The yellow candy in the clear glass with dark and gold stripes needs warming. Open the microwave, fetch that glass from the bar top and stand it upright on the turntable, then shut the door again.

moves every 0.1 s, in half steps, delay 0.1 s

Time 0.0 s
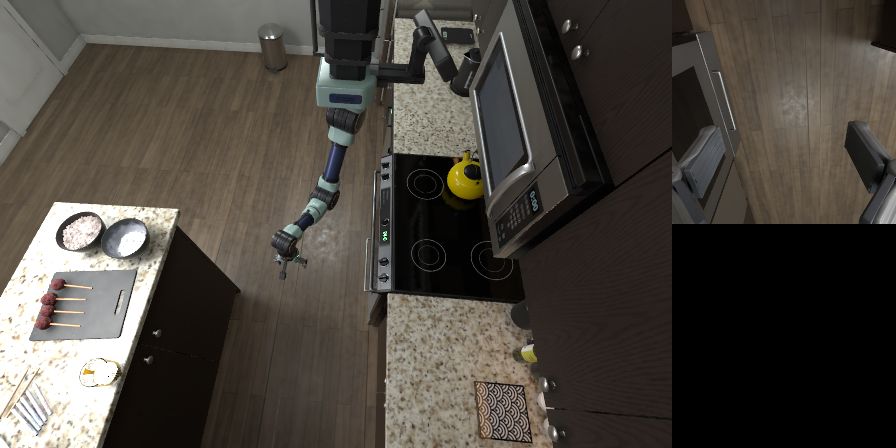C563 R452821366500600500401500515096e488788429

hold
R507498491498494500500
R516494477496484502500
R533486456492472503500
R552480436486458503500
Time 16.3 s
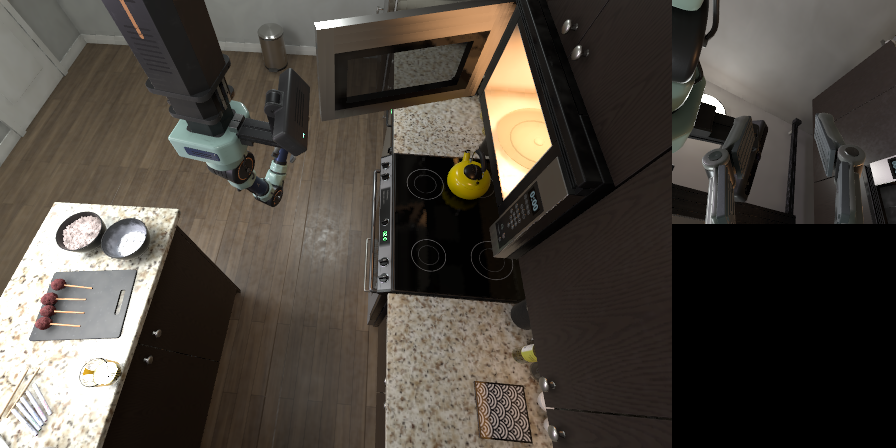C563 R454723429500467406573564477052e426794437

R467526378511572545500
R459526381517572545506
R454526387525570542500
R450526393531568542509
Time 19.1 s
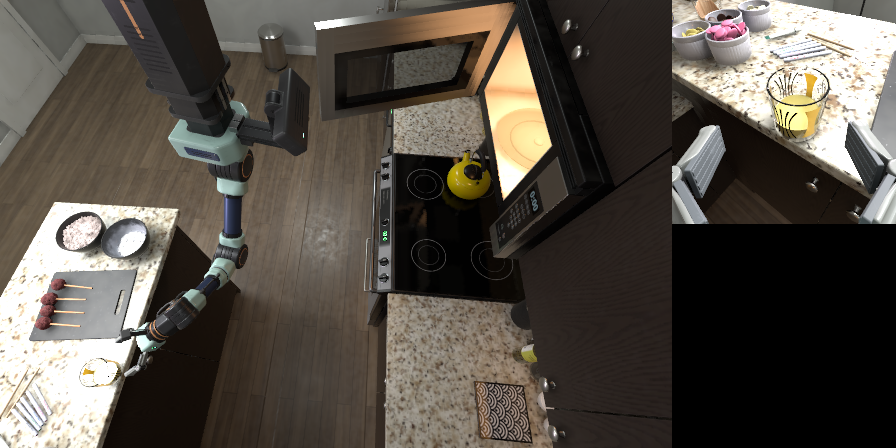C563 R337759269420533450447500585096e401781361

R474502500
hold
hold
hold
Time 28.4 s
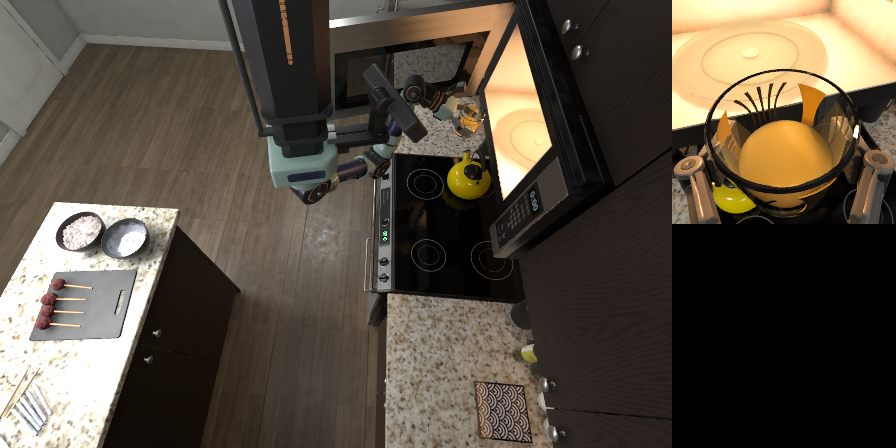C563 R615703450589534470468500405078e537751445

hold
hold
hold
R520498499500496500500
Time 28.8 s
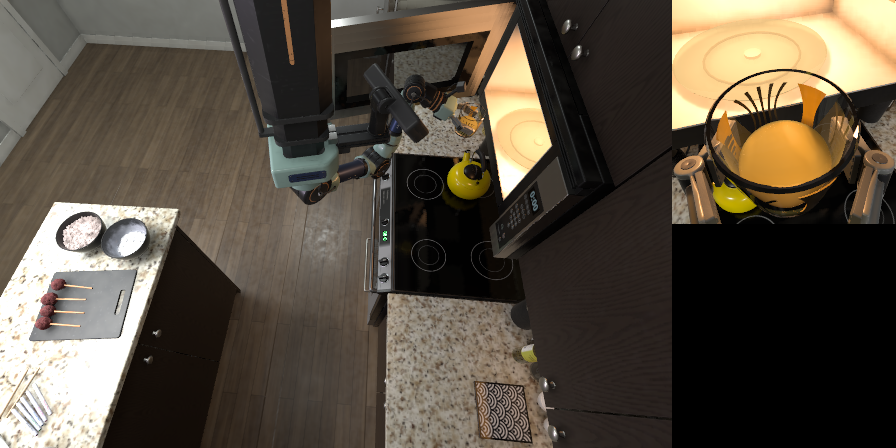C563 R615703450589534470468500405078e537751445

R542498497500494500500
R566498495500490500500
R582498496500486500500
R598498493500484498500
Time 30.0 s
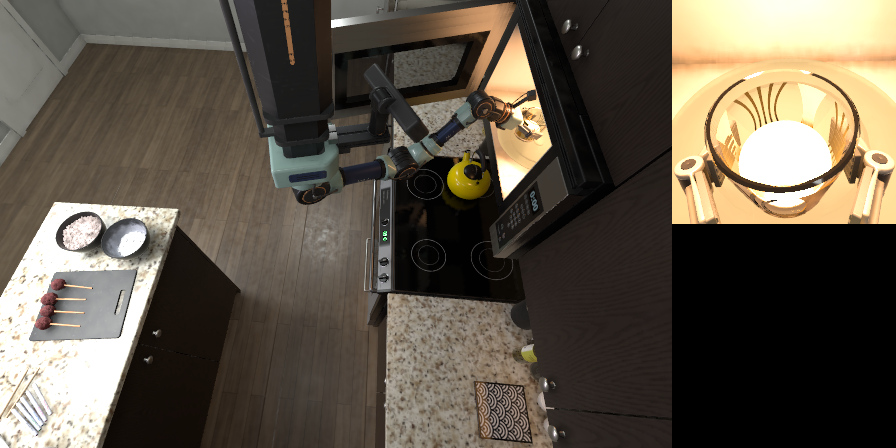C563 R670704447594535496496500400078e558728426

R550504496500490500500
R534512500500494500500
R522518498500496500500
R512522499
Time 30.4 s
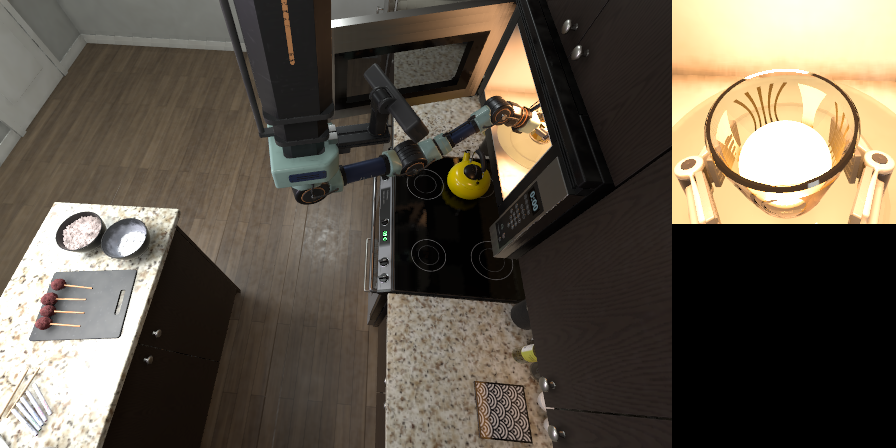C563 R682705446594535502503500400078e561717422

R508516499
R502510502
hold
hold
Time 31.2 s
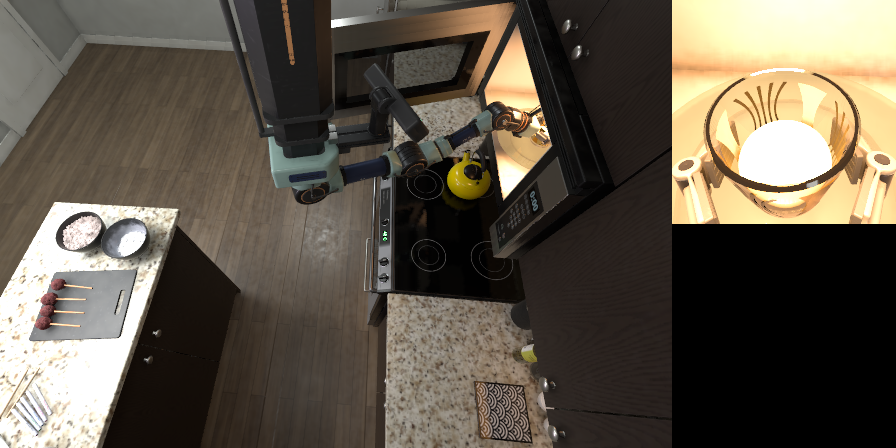C563 R684709446594534503504500400083e561717422

hold
hold
R492496501
R474492500
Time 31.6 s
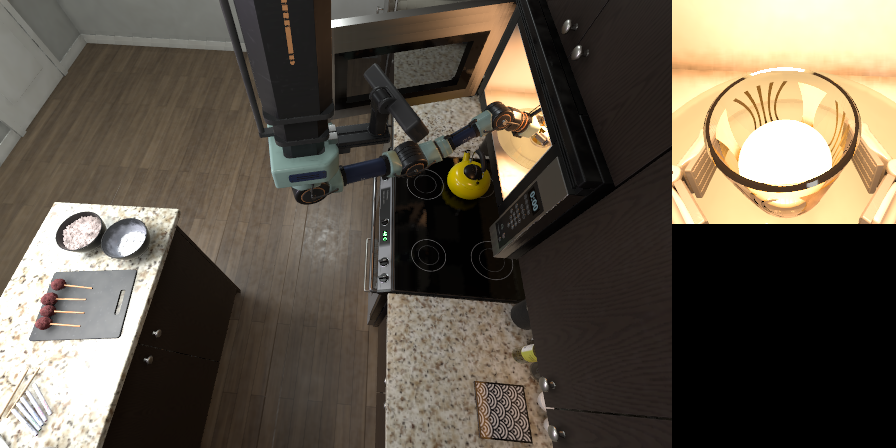C563 R684709446594534503504500400096e561717422

R450486498
R430482497
R412480498500504500500
R396482500500512500500
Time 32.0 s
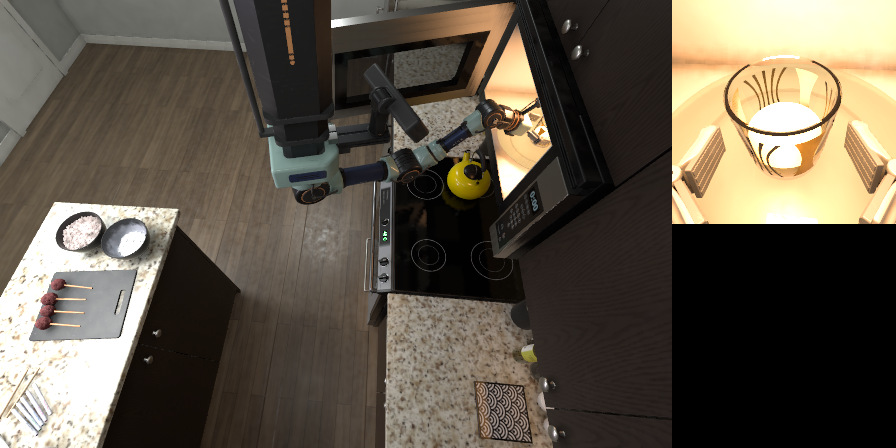C563 R673706445594534504504500400096e559729422

R382488505500520500500
R382494509500526502500
R382496509500532502500
R382496509500534502500
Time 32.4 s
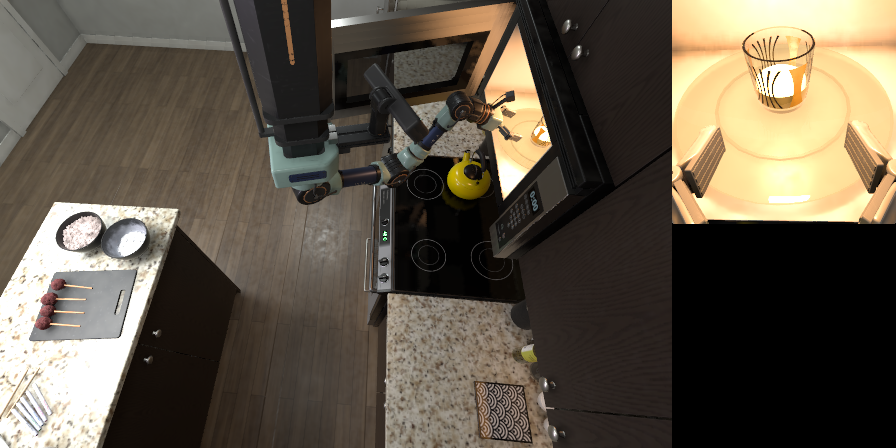C563 R649703446594534493492500400096e551744430

R390496508498532502500
R398498509498528502500
R422498508500522502500
R442498504500518500500
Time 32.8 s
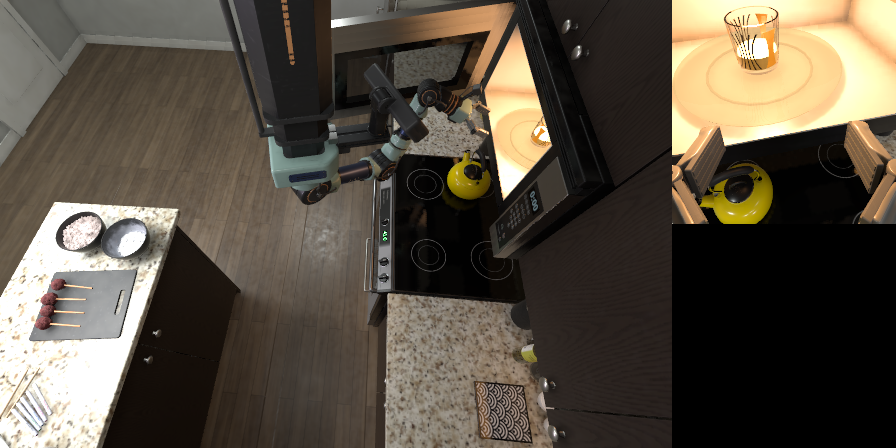C563 R625703448590534473471500404096e541749441

R466498502500512500500
hold
R498500500
hold
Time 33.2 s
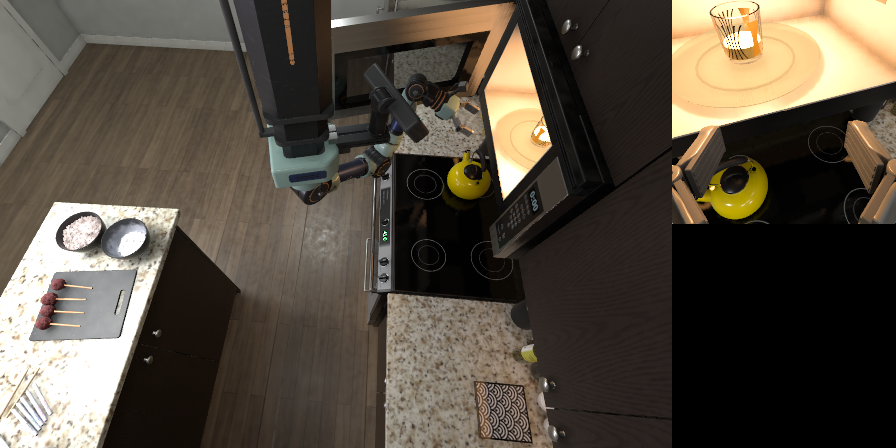C563 R616702449588534466464501407096e537750445

hold
R500500500500502500500 B496501496
B487504485
R498500500 B474507470
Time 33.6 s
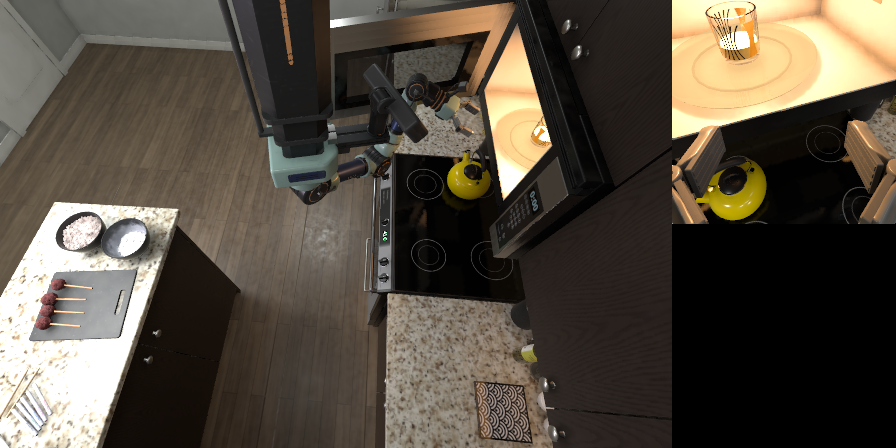C563 R616702448587534464462501408096e537750445

B461511455
B452515444
B445518436
B442519433
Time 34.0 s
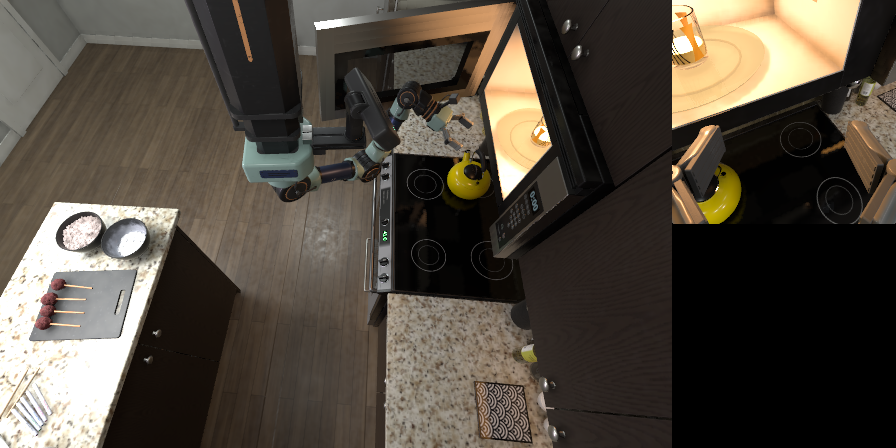C563 R604702430581534452449501414096e527750440

B444518434
B447517437
B455514447
B466510460
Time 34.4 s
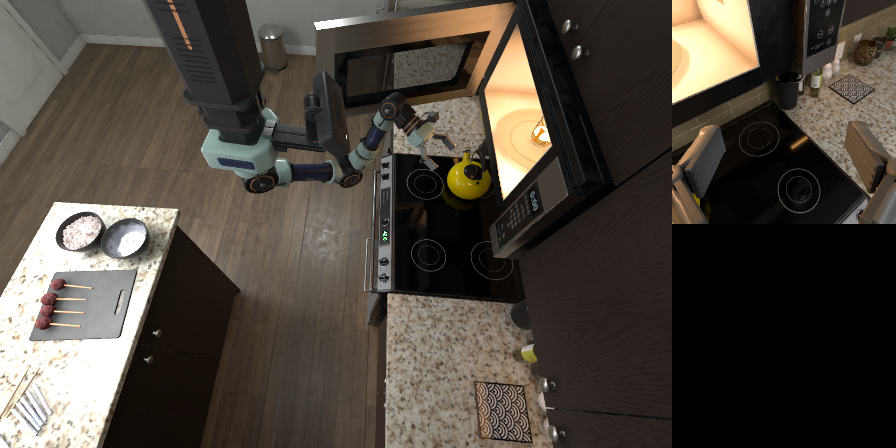C563 R583703410570534437433501426096e510750434

B478506474
B491502489
hold
hold
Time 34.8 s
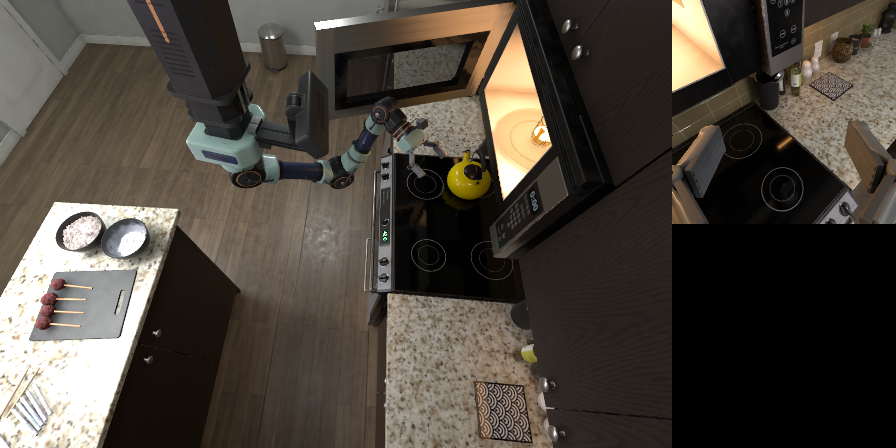C563 R576702403566534433428501430096e502750432

hold
hold
hold
R497518508494504494493
R493540519487506489478
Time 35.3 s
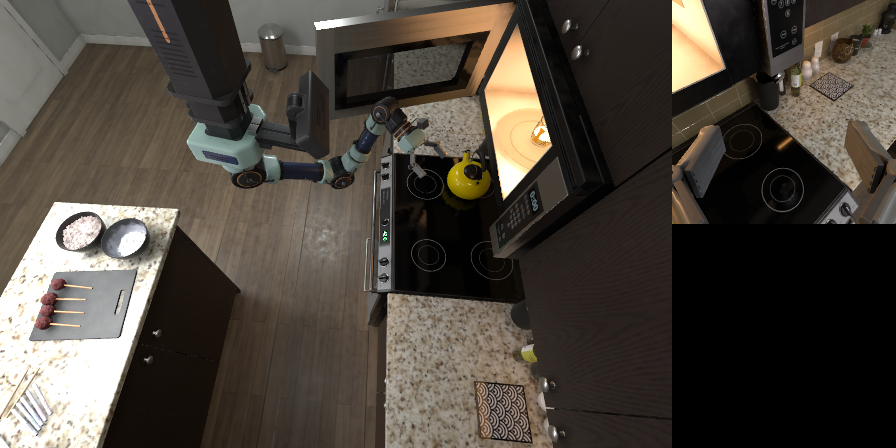C563 R576702404566534433428501430096e502750432

R486568531479508481500
R481586541472510476469
R470606556466504470500
R465612569461498467470
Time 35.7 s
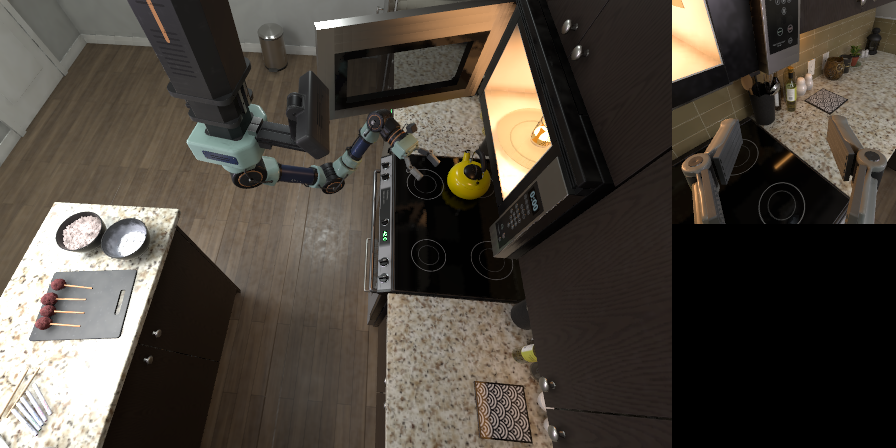C563 R573716410565516425424500435066e490765435

R459608577463490467500
R458606589466484468471
R457598599470480470500
R460586607476476474478
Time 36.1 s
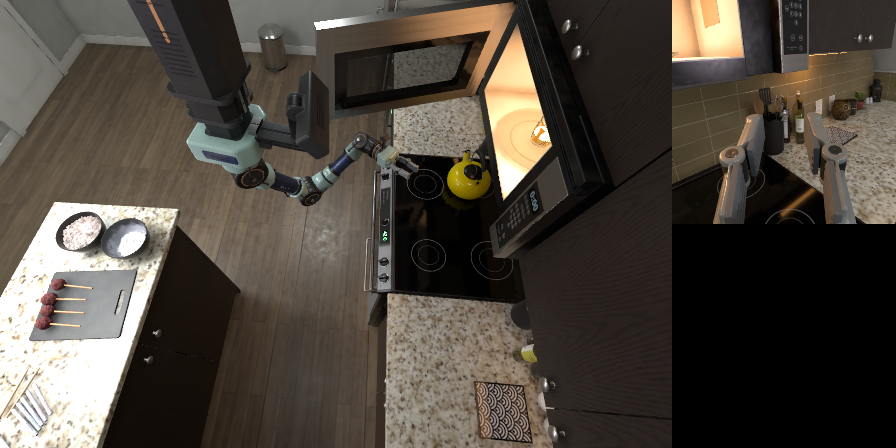C563 R565739426569480430429500430029e466785433

R462576617482474479500
R463564623489474485486
R463552629493474490500
R462542635496472494500
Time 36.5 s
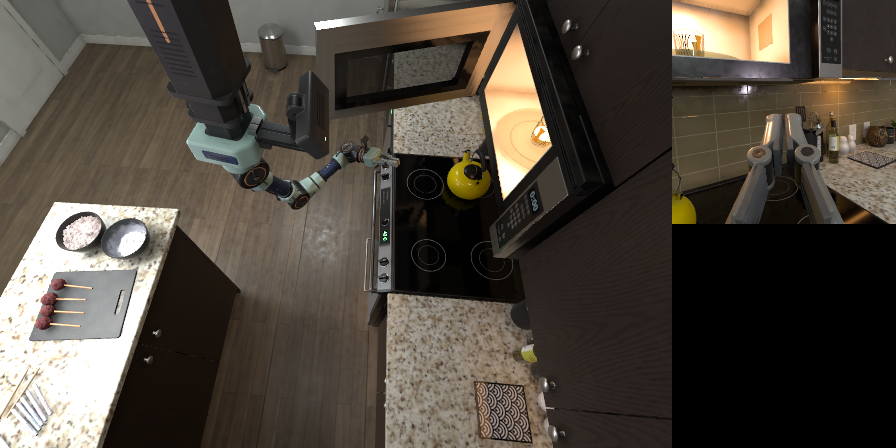C563 R556755451575460447442500418000e455790433

R460526637500474500500
R458514637502476504500
R452502640503478508500
R449488632505482512500
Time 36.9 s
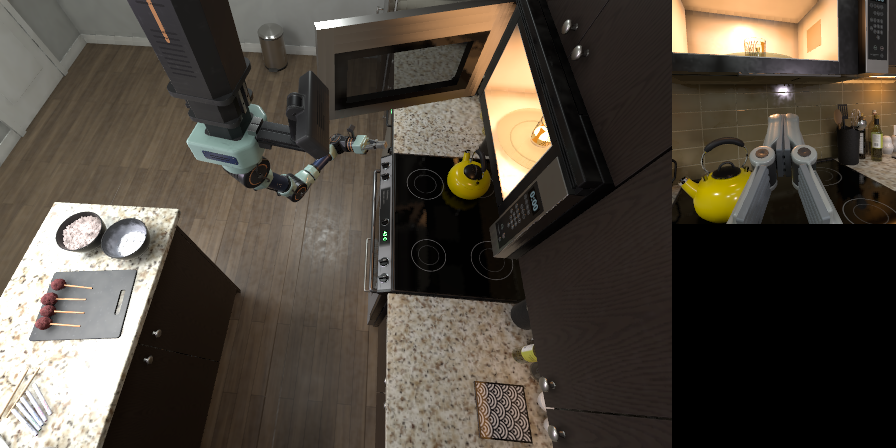C563 R547762481583458463459500409000e452788442

R445468628505488516500
R444448616505494520500
R445420596508504522500
R447394572510514523500
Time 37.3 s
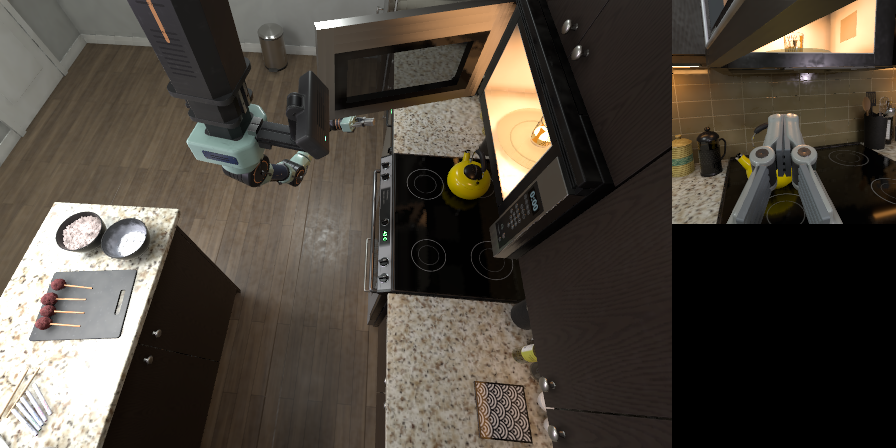C563 R535756508590468469468500405000e450780457

R455374543510526523500
R465368515510532523500
R481380485509532519500
R495402464509528513500
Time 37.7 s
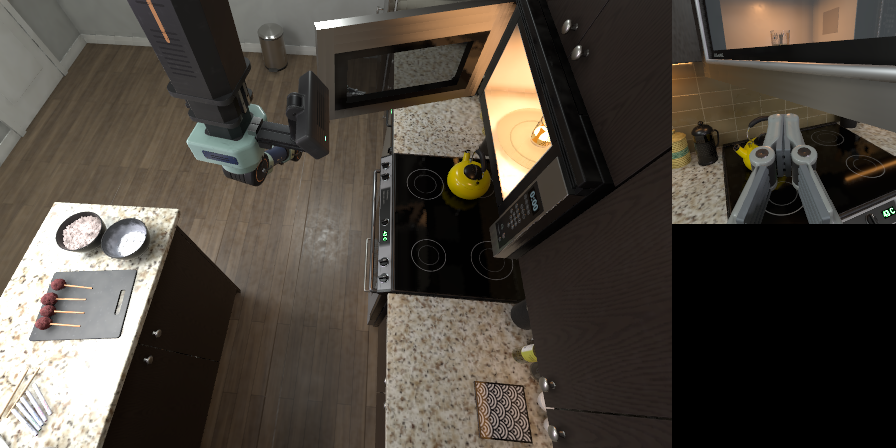C563 R526731518587486453452500412000e450762477

R509436457507520508500
R514470465502510504500
R510490477500504500500
hold
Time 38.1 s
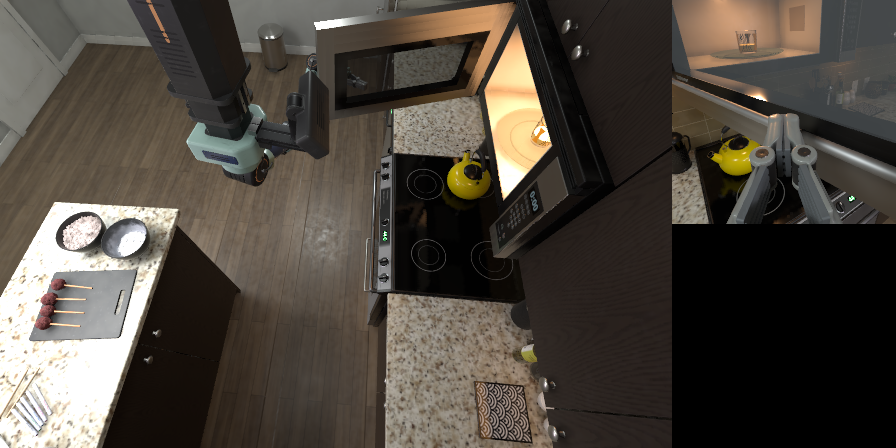C563 R526716511580495440440499420000e455753482

hold
hold
R503502486
R506502471
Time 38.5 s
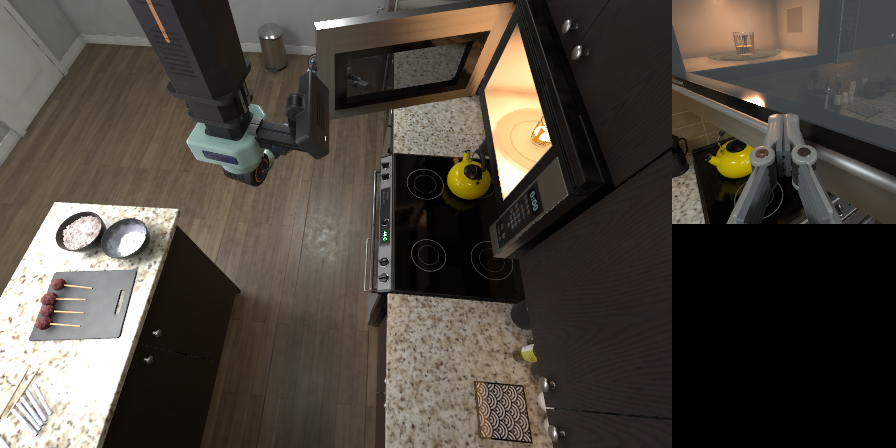C563 R527716510580495440440500420000e455753481

R509502461
R509500457500498500500
R512502447500494500500
R515502437500494498500
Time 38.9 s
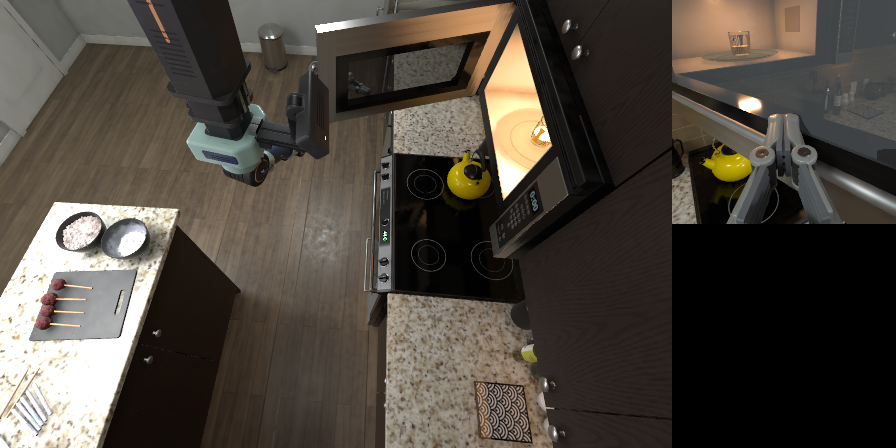C563 R529716501581495441441500419000e456759477

R521500424500494498500
R528500414500492500500
R535500403500490500500
R543500399498490500500
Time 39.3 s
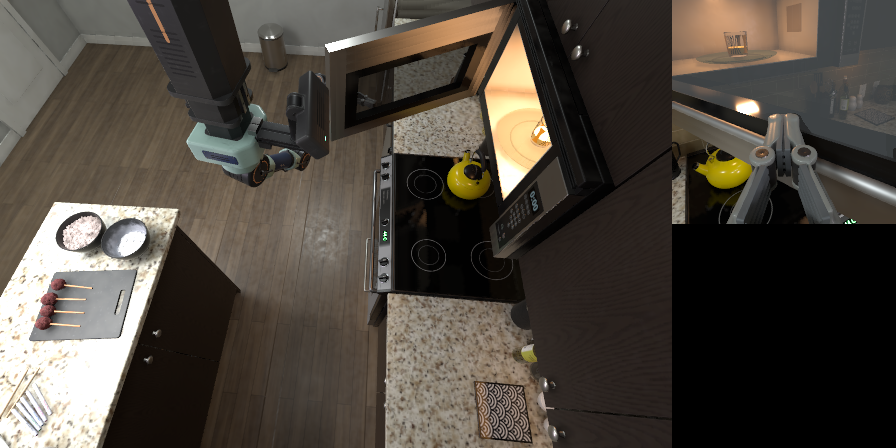C563 R534716484585495447447500415000e457769467

R549500398498490498500
R553500404500490498500
R561500403500488500500
R565500407500488500500
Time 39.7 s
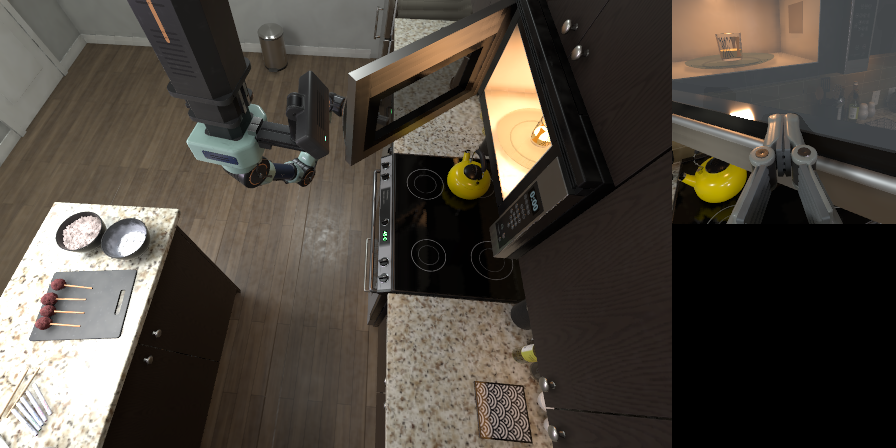C563 R545716462589495455455500411000e461778453

R570502413500490500500
R574502416500488500500
R579500422500488500500
R585500424500488500500
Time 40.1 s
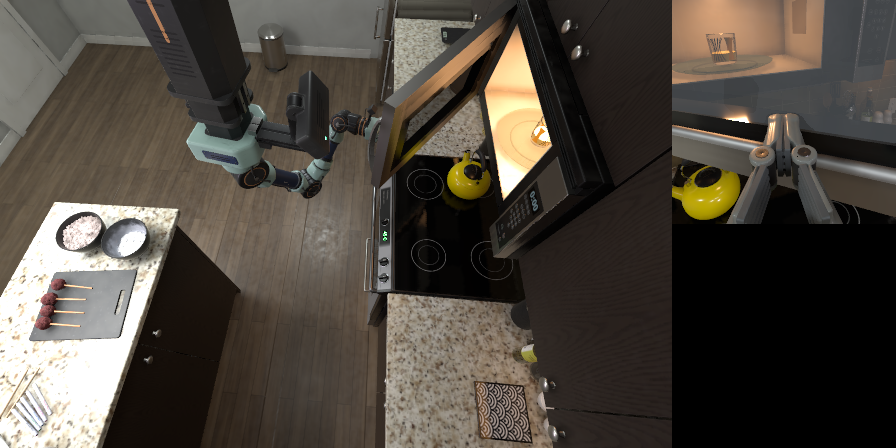C563 R560716443593495463463500407000e468781441

R589500431500488500500
R591502433500488500500
R596502439500488500500
R598502445500488500500
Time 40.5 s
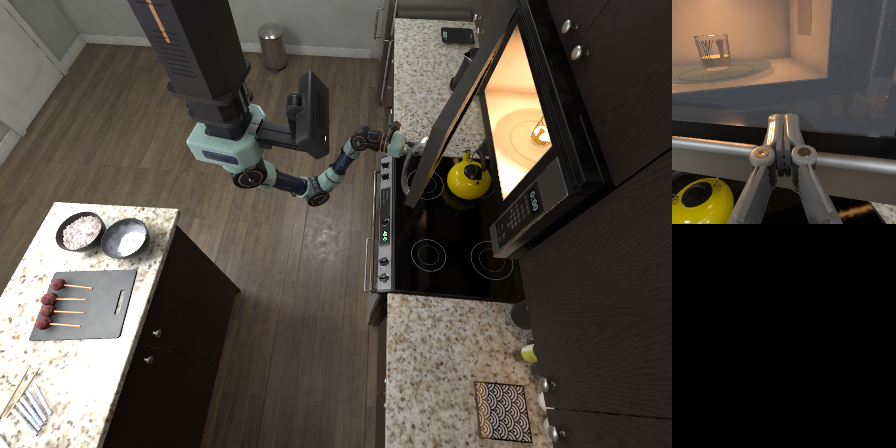C563 R580716427595494470470500404000e477779430

R595502453500488500500
R591502459500488500500
R582502468500490502500
R574502475500490502500
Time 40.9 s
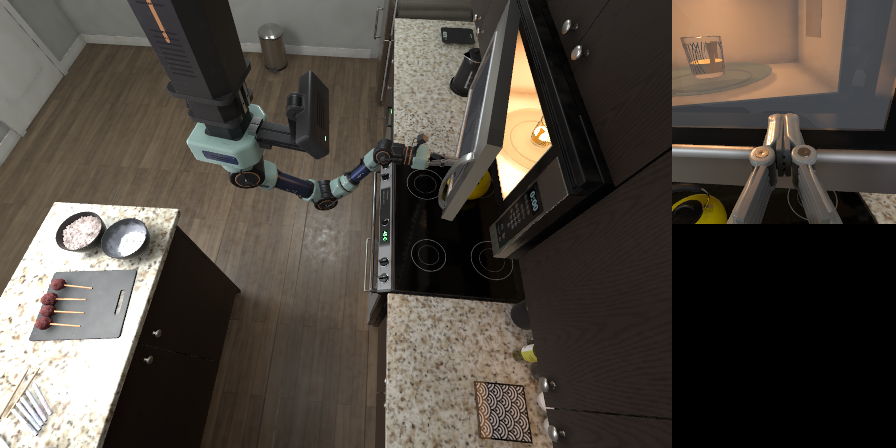C563 R600716417597494478478500402000e487773421

R565502481500492500500
R559502486500492500500
R551502490
R547502491500494502500
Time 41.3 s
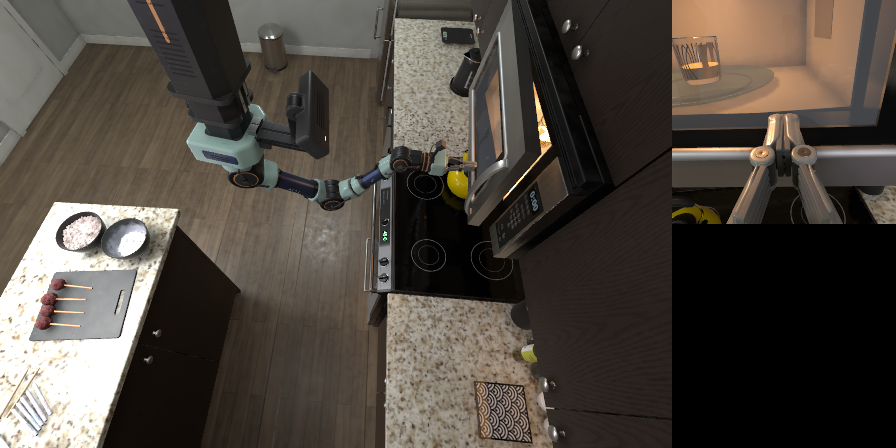C563 R613716413598494483483500401000e494766417

R540502493500494502500
R534502496
R530502498500496500500
R524502498
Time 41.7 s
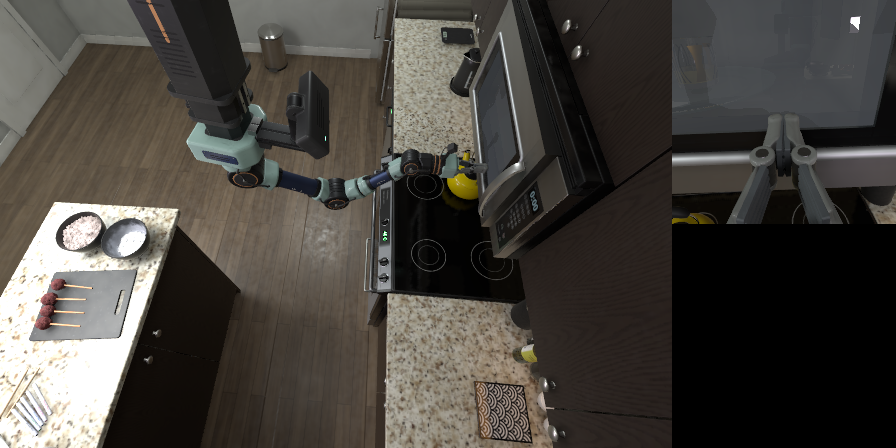C563 R621716411599494486486500401000e499760415

R514500499
hold
hold
hold
R500502500
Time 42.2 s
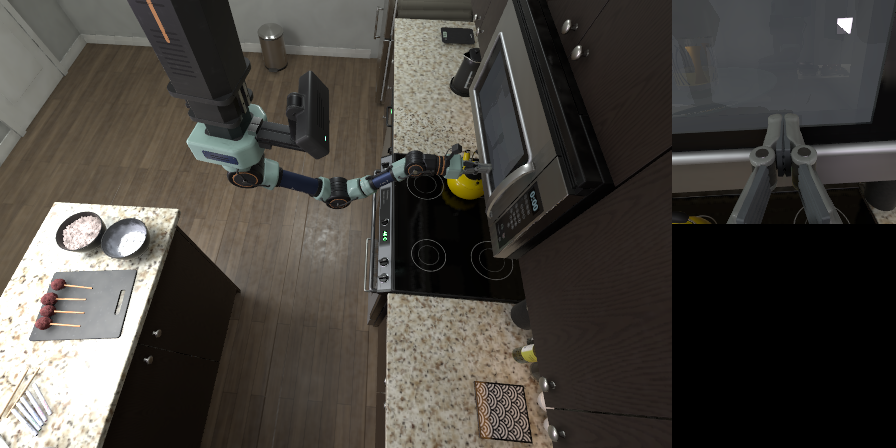C563 R624716411599494487487500401000e500758414

hold
hold
R502502502
hold
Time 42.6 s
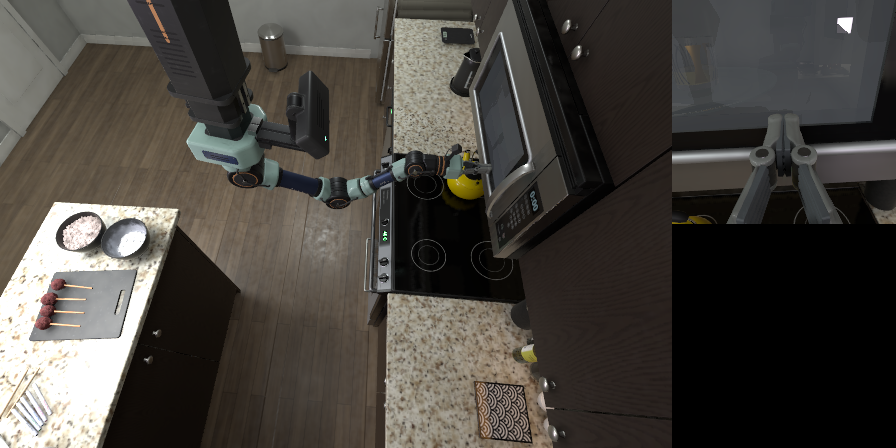C563 R624716411599494487487500401000e500758414

R500500500
hold
hold
R484502501502500502510
R464502505502500502540
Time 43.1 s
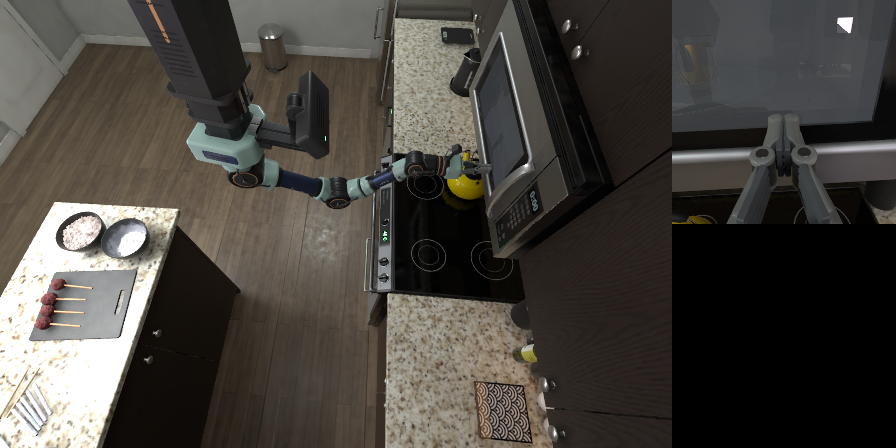C563 R623716411599494487487500401000e500758414

R444504508502500502540
R430504509502500504540
R417504510502500504540
R409504511502500504540
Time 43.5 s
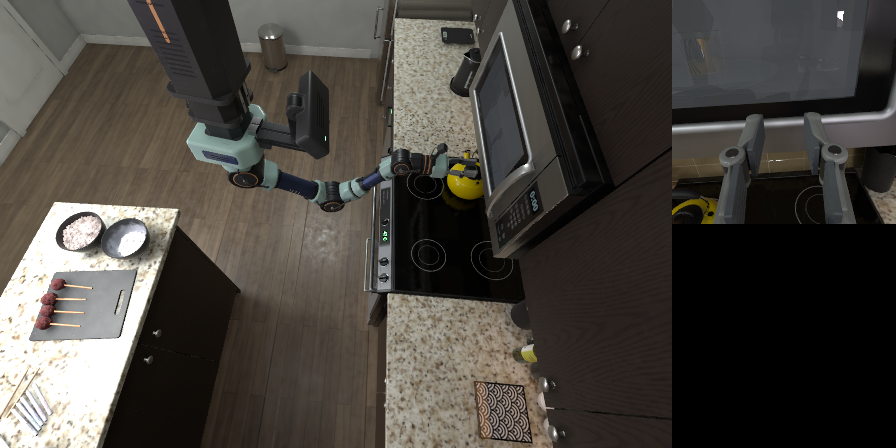C563 R610717413599497487487501401041e494766415

R413506510502500504540
R428504509502500504534
R450502508
R466500504502500502500
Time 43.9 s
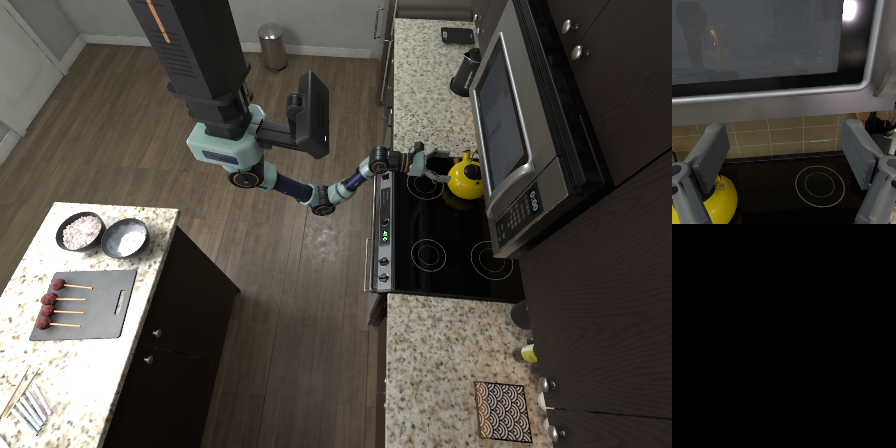C563 R592718415599500488488503401095e485775416

R482500503
hold
R500500500
hold
hold
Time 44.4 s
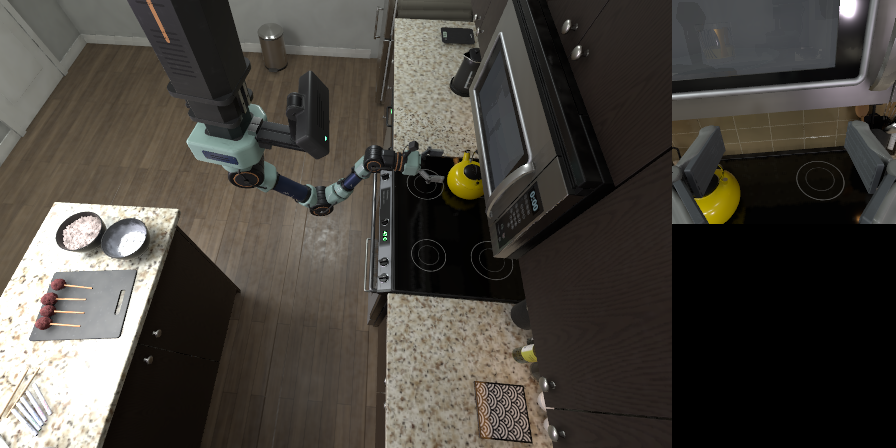C563 R589718416599501488488503401096e483777417

hold
hold
R500498500
hold
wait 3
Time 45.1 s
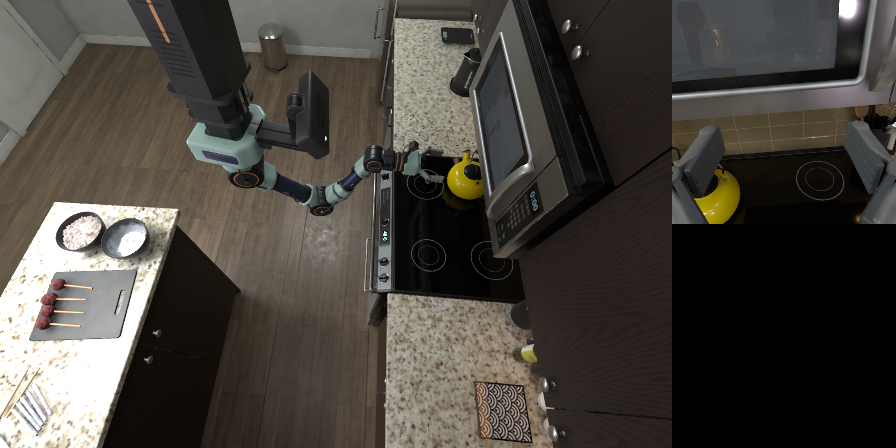C563 R589718416599501488488503401096e483777417

hold
hold
hold
hold
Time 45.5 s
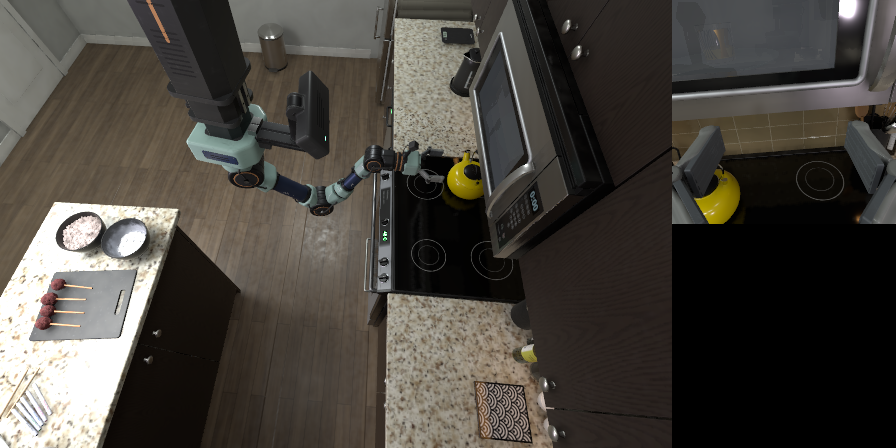C563 R589718416599501488488503401096e483777417

hold
hold
hold
hold
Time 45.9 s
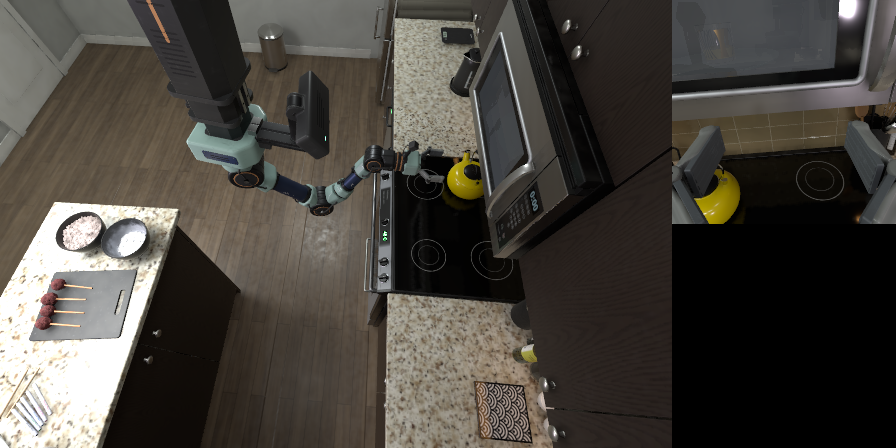C563 R589718416599501488488503401096e483777417

done
